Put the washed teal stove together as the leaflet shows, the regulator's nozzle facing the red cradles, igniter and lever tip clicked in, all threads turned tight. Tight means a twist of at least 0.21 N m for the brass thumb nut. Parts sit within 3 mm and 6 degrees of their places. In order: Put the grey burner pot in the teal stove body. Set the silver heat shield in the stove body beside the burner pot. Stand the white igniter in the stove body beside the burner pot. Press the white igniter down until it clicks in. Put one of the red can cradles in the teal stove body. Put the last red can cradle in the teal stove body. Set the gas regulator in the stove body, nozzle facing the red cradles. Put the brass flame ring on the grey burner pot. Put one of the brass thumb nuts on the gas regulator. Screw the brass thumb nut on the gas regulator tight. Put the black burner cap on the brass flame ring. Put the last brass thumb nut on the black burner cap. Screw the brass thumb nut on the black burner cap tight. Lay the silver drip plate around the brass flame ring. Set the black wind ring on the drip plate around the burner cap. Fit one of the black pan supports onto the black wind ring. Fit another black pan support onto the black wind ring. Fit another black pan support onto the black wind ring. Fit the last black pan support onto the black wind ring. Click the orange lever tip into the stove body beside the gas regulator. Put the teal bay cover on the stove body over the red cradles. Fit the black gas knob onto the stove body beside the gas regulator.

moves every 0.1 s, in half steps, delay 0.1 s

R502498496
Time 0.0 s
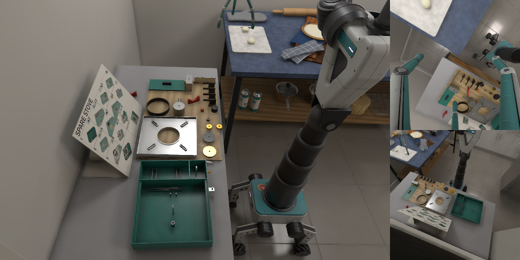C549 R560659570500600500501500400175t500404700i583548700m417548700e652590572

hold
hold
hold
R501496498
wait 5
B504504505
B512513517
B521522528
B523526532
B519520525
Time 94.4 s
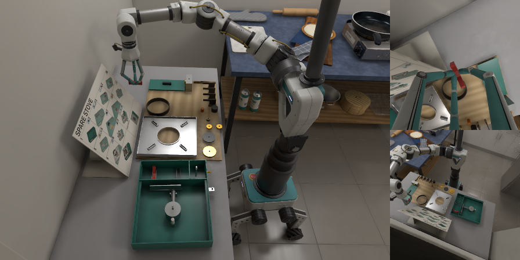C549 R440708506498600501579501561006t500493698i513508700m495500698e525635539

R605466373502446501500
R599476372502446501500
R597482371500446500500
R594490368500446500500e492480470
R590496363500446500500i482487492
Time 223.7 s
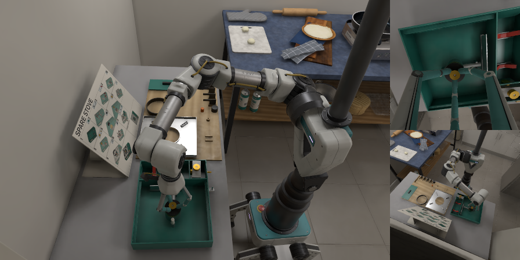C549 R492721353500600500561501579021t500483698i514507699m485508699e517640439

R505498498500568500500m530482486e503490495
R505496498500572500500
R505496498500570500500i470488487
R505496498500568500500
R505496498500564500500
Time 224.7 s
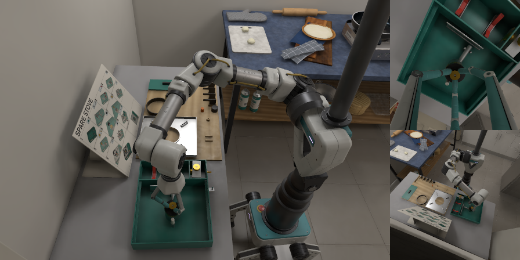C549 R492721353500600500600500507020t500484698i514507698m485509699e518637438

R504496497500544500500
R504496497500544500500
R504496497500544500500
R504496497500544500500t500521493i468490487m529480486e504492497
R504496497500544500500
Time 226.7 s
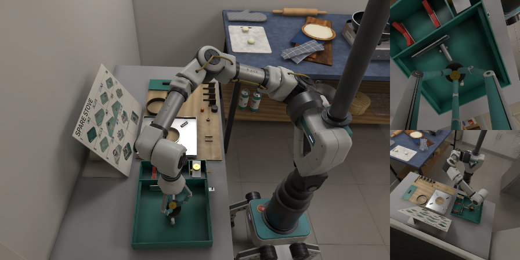C549 R493721353500600500554500416020t500484698i514506698m486510699e520631437

R502496496500516500500
R502496496500516500500
R502496496500514500500i465498486m525473485
R502496496500516500500
R502496496499516502500t500519493i465499487
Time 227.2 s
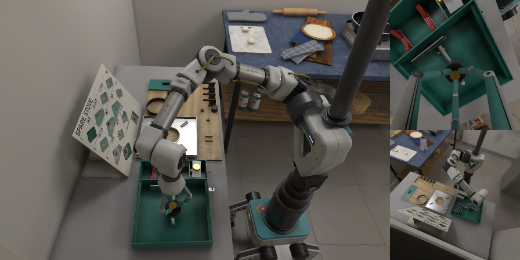C549 R493721353500600500546500411019t500484698i514506698m485510699e520631436

R502496496499516502500
R502496496500516500500
R500496496500516500500i465500487m525472485
R500496496500516500500
R500496496500516500500
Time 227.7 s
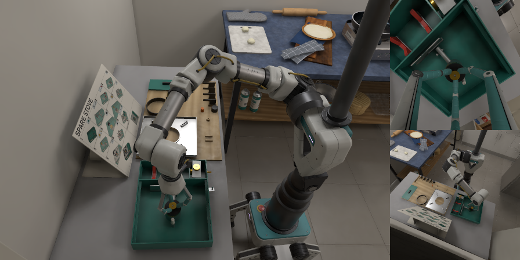C549 R493721353500600500536500407019t500484698i514506698m485510699e520630436

R502496496500516500500
R503498499500496500500
Ri465501487m525471484
hold
hold
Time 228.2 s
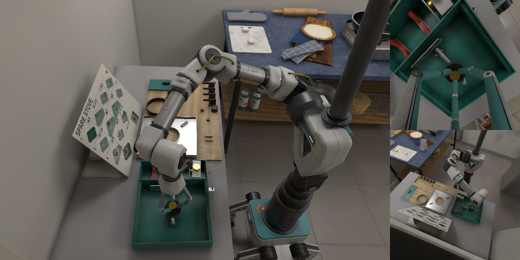C549 R493721353500600500535500406019t500484698i513507698m484510699e520630436

hold
Rt500510497i485497495m514486494
Rt500501500i500499500m501500500
Rt500499500i501501500m499500500
Rt500499500i500502500m498500500
Rt500498500i500502500m498500500
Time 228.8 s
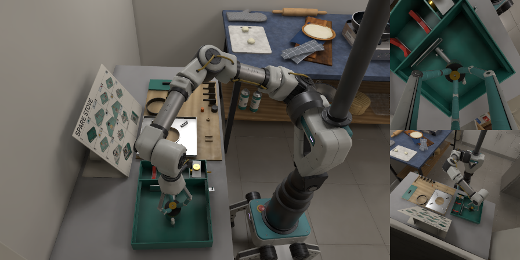C549 R493721353500600500536500407024t500482698i516506699m483511700e520630437

Rt500498500i501502500m498501500
Rt500497500i502502500m498501500
Rt500499500
Rt500498500i503502500m499500500
Rt500498501i503503501m499500500
Rt500497501
hold
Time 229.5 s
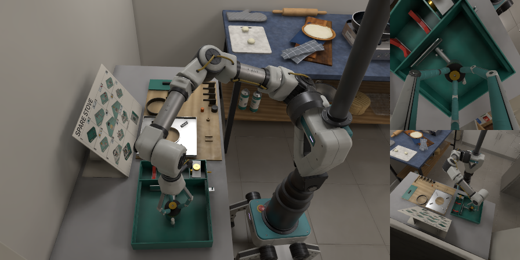C549 R493721353500600500535500406034t500476699i520512700m479512700e520630437

hold
Ri501500500
hold
R501500498
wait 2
R501474507
R500452522t500501500i498499500m501499500
R496444564500502500500t500504499i494497498m506496498
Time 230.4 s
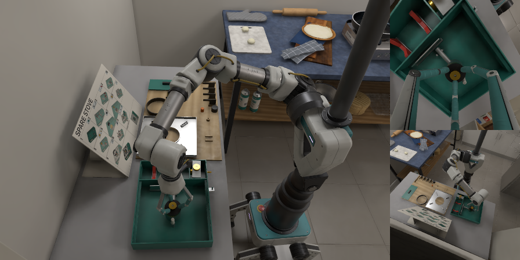C549 R493720354500600500535500406035t500476699i521512700m479512700e520630437

R490458608500504500500t500501500i499500500m501499500
R484478643
R483490660500506500500
R484500663
R485506661503506499500e529502638
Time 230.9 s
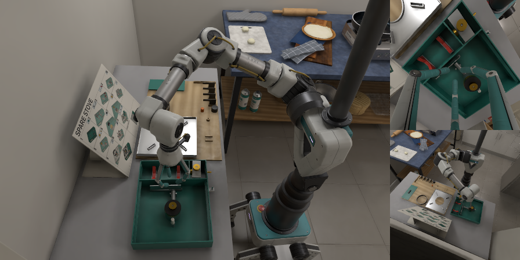C549 R490713377500600499533499406031t500478699i519511700m481511699e522626457

R486512659503504499500
R485516657503506499500
R485518657
R485522657503506499500
R485526657
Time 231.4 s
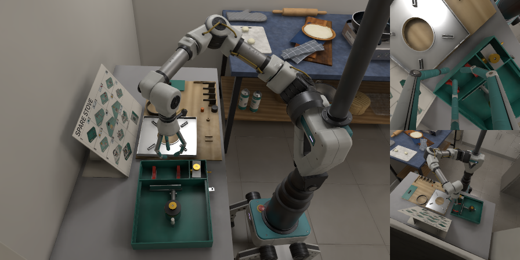C549 R486717413500600499529499404031t500478699i519511700m481511700e531628489

R485530655502506501500e551534602
R485536646e553534594
R488540632502504501500e550532581
R491544602
R494542573
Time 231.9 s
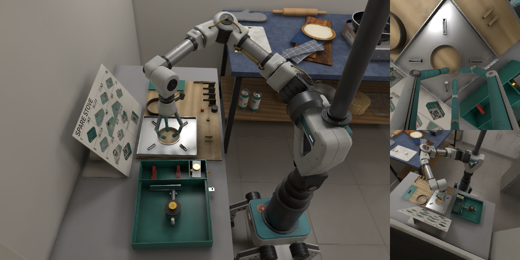C549 R483724439500600500527500404031t500478699i519511700m481511700e540633505

R499528539502502501500
hold
R502504505
hold
R501498498
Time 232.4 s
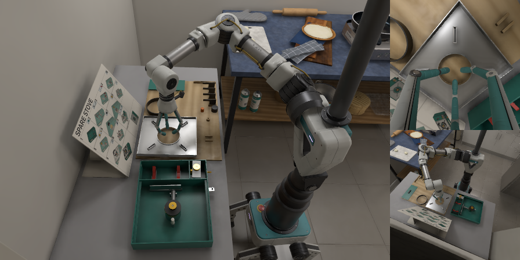C549 R482729447500600500526500403031t500478699i519511700m481511700e543637510

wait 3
R502496496
hold
R502496496
hold
hold
R503516499
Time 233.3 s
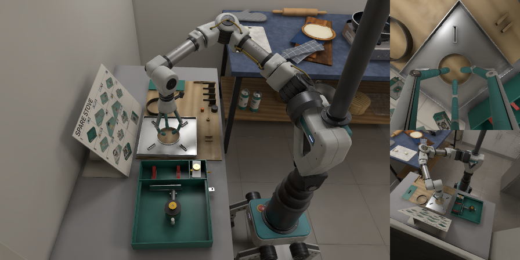C549 R482729447500600500526500403031t500478699i519511700m481511700e543637510

R504534500499500497500t500497500i503501500m497502500
R504548500t500491500i507504500m492505500
R503546499t500487500i512507500m488507500
R503530499t500485500i514508500m486508500
Rt500484500i514508500m486508500
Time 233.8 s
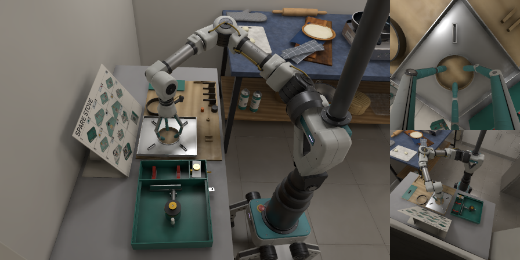C549 R482736447501600500526500403055t500466699i529517700m471517700e541640510

Rt500487500i512507500m488507500
Rt500492500i510506500
R503500499t500491500i511507500m491505500
Rt500489500i513508500m490506500
Rt500488500i515509500m488507500
Rt500487500i516510500m487508500
Rt500485500i518511500m486509500
Rt500484500i520512500m485510500
Rt500483500i521513500m483511500
Rt500481500i523514500m482512500
R503500499t500480500i525516500m481513500
R503496499t500478500i526517500m479514500
R503492499t500477500i528518499m478515500
R503480499t500476500i529519499m477516500
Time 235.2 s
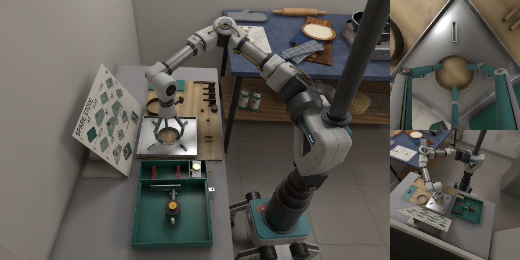C549 R482737447501600499525499403071t500456699i536520699m463521699e541641510

R503468499t500475500i531520499m475517500
R502458496t500474500i532521499m473518500
R502456496t500473499i534523498m472519499
R504466497t500473499i535524497m470520498
Ri537525497m469521498
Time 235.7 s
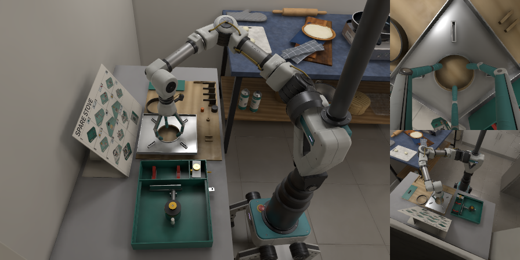C549 R482732447501600500526500403072t500456699i536519699m464520699e542639510

R504488497i538526497m467522498
Ri539527496m466523497
Ri540528496m464524497
Rt500472499i541529495m463525496
Ri542529495m461525496
Rm460526495
Ri543529495m459527495
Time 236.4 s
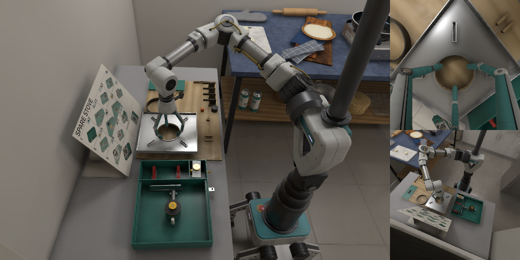C549 R482730447501600500526500403072t500457699i536521699m463522699e542638510

Rm458527494
R503488495
R503466484
R505444467m458526494
R508430442499498502500
R510430418
R514438402
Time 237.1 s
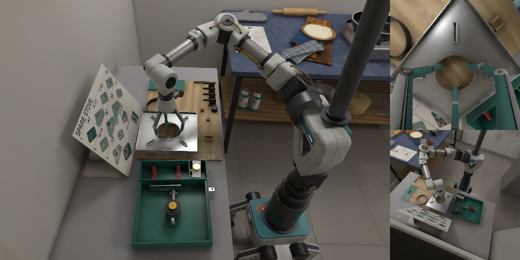C549 R483724443501600500526500403072t500458699i536522699m463522699e541636508

R513446393
R515454390i544527494
R516458388
R516464388500498500500
R515468385m457526494
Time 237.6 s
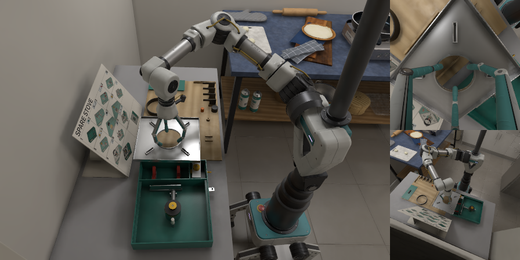C549 R485714422500600500526500404072t500458699i536522699m463522699e535629496

R515474385e466480417
R516476383i544526494e469482416
R517478382e473482414
R517482382
R516486383499498502500
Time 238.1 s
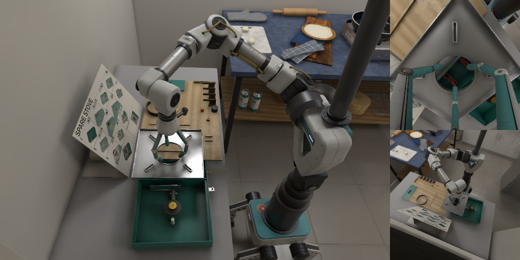C549 R488709399500600500527500404072t500458699i536522699m463522699e528625478

R513490384
R515492385497498501500
R515496385
R515504385i545525494
R515512385
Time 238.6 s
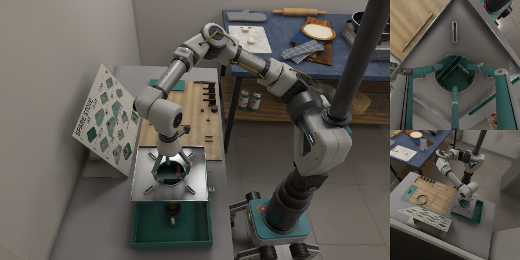C549 R490708376500600499528499404072t500458699i536522699m463522699e523624459

R516522388499498502500
R514532400m457525494
R511542426
R507542452
R505528476
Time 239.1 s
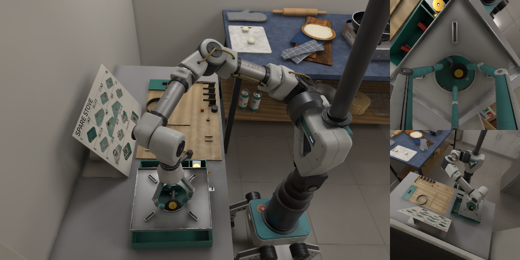C549 R492715354500600499529499404072t500457699i536521699m463522699e521629438

hold
hold
hold
R503496499i545525494
hold
